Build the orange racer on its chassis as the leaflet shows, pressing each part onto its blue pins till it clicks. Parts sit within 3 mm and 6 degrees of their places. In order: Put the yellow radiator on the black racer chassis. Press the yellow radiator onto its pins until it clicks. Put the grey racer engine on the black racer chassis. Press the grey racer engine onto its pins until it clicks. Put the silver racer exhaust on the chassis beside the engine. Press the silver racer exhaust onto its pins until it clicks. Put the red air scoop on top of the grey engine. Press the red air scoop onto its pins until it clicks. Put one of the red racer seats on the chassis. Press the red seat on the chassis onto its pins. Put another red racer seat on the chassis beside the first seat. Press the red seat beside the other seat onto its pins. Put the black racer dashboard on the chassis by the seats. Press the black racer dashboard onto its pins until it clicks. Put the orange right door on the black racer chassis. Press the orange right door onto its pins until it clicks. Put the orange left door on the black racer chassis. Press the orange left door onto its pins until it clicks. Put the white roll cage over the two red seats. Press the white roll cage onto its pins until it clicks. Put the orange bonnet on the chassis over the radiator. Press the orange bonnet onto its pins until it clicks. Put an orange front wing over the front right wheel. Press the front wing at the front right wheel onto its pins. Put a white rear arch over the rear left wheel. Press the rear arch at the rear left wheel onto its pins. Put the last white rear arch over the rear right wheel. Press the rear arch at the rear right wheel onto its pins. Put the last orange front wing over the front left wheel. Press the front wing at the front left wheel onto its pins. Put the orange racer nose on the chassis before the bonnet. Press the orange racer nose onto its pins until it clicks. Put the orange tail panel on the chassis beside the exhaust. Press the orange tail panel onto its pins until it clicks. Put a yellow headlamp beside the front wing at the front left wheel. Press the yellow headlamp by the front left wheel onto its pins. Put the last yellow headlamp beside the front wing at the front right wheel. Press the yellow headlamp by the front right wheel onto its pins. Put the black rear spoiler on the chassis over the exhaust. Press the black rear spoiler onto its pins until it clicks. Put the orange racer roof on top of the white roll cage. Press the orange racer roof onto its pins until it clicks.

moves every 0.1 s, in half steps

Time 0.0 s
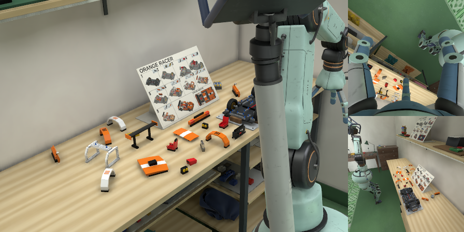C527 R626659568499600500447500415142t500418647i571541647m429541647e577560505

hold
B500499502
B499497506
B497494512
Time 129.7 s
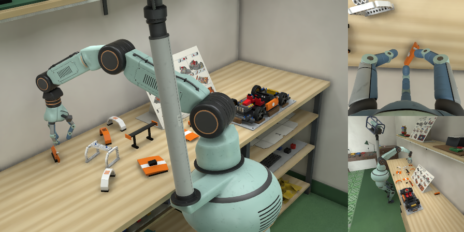C527 R376706617501600499407501463042t500471647i525515647m475515646e452610583

R432526506501480502500
R455528513501490502500
R478516511
hold
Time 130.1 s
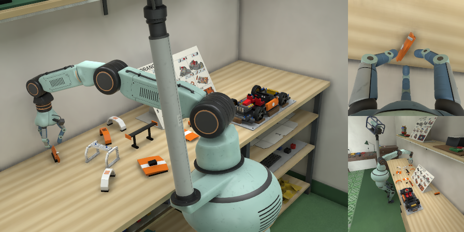C527 R367710618500600500410500456042t500471647i525515647m475515646e445628584

hold
hold
R500518500
R502534501
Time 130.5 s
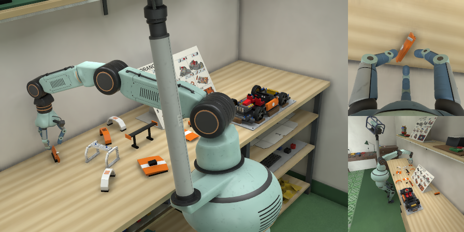C527 R368713618500600500410500456042t500471647i525515647m475515646e445628584

R502542501
R500544500t500506500i496497500m504498500
R500540500
R500532500t500506500i496497500m504498500
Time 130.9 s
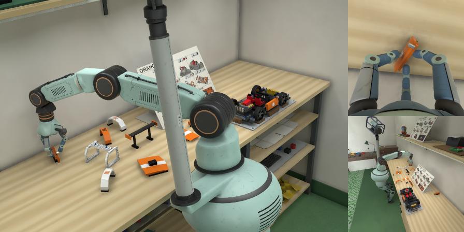C527 R368722618500600500410500457034t500476647i522513647m478513646e444633584

R500516500t500506500i496498500m504497500
R500506500t500505500i496498500m504497500
Rt500505500i496498500m504497500
Rt500501500i496497500m504497500
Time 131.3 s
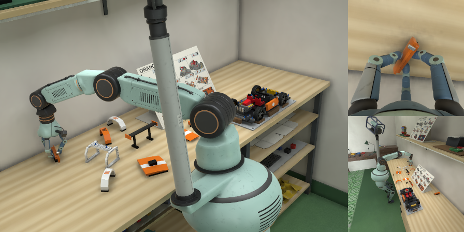C527 R368723618500600500410500457026t500481647i518511647m481511647e444634584

Ri500499500m504497500
Rm505497499
Rm505497499
Rm505497499
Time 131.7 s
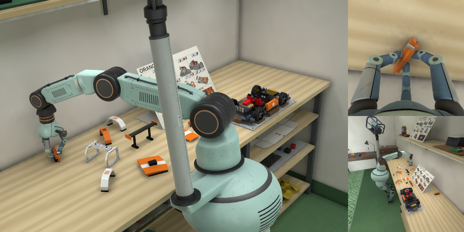C527 R368723618500600500410500456024t500479647i518510647m485510647e444634584

Rm505496500
R500498500
R500482500m505496499
R500464500t500506498i495497498m506495497
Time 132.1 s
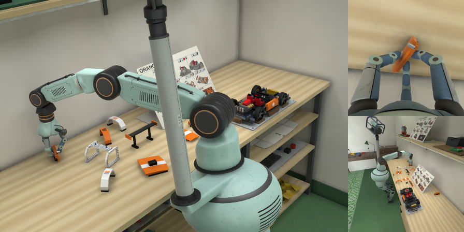C527 R368720618500600500410500456022t500479648i518510647m488508648e444633584

R500456500t500515493i484491492m515490490
R500460500t500522489i476487486m523485483
R500478500t500523487i477487484m525483480
R500492500t500524488i485487489m518483485
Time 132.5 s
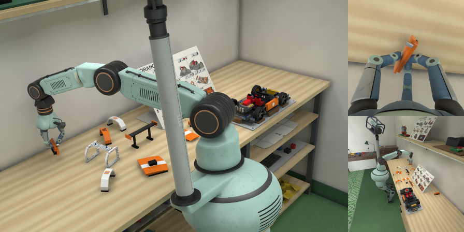C527 R368714618500600500410500456010t500482646i507508642m496508644e445629584

Rt500523488i484488488m518483484
hold
R501496498t500522488m518483484
R506484493
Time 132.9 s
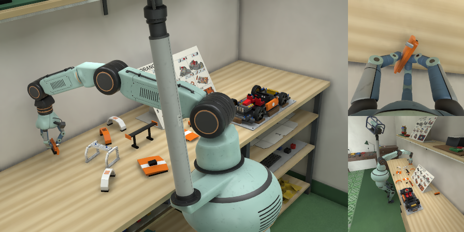C527 R368713618500600500410500456010t500482646i507508643m496509644e445628584

R513466489
R510446492
R502436499
R494448507
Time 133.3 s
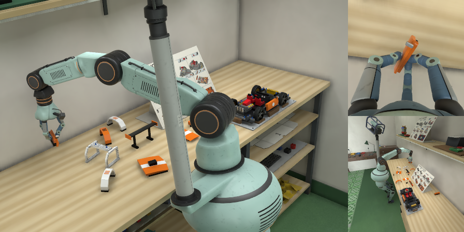C527 R369701617500600500410500456010t500482646i507508643m496509644e447619583

R489468511
R490486508
hold
R500500500
hold
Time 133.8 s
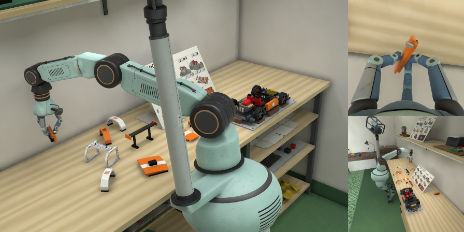C527 R368698618500600500410500456010t500482646i507508643m496509644e446622583

hold
B498496501
B495490502
B492484502
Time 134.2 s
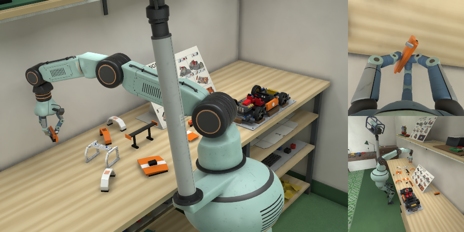C527 R370699618500600500410500456010t500482646i507508643m496509644e448622584

B490478503
B487473504
B485470504
B484467504
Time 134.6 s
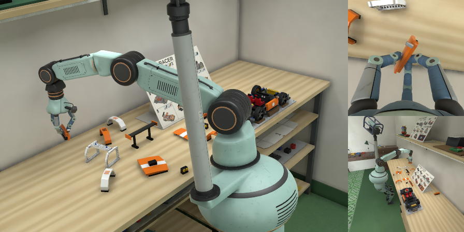C527 R382699621500600500411500455010t500482646i507508643m496509644e460622587

B484466505
B485467505
B486469505
B486472504
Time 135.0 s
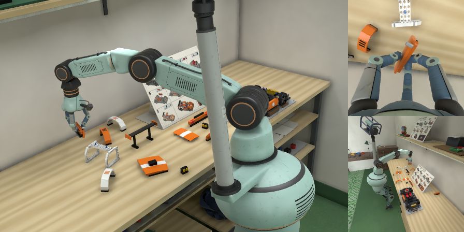C527 R396699625500600500411500454010t500482646i507508643m496509644e474622592

B488476504
B491481503
B494487502
B497494501
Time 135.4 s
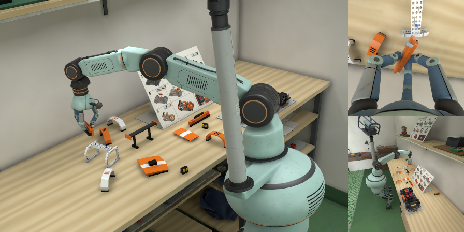C527 R403698627500600500412500453010t500482646i507508643m496509644e483622594

hold
hold
hold
hold
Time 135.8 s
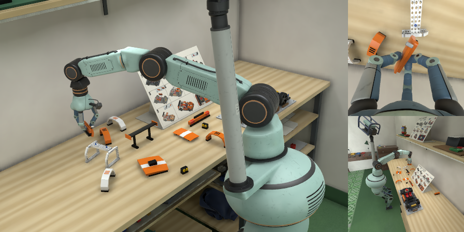C527 R403699626500600500412500453010t500482646i507508643m496509644e483622594

R514486508500510500500
R531472517500520500500
R552470531499534502500
R568474541499548502500
